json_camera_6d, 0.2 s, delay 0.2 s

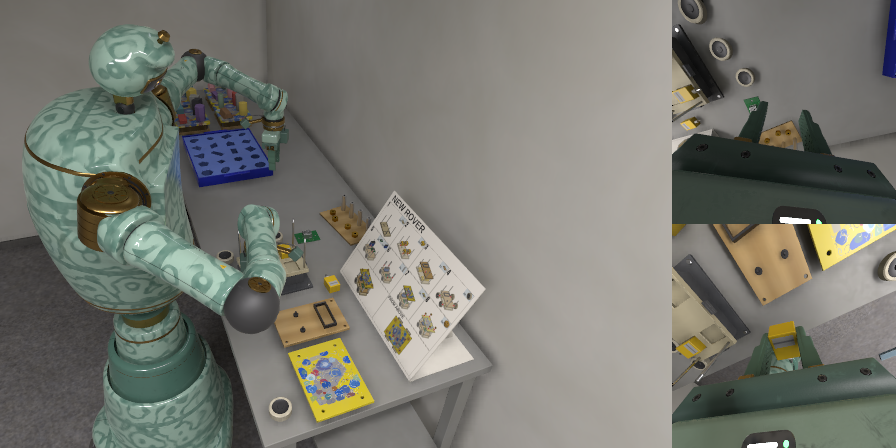R -181 163 1199, -6 79 61, 13 61 -78, 33. L -196 -196 1563, -5 80 59, 13 -58 80, 45. Base. Camera 1008, 6 -80 -59
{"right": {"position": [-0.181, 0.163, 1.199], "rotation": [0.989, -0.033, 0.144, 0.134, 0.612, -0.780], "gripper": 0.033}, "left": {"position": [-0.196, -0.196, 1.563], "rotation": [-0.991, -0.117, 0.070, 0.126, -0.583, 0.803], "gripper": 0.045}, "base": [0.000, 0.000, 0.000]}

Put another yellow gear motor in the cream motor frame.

{"right": {"position": [-0.193, 0.098, 1.234], "rotation": [0.661, -0.398, 0.636, 0.749, 0.403, -0.526], "gripper": 0.020}, "left": {"position": [-0.195, -0.196, 1.563], "rotation": [-0.991, -0.116, 0.071, 0.126, -0.583, 0.803], "gripper": 0.045}, "base": [0.000, 0.000, 0.000]}
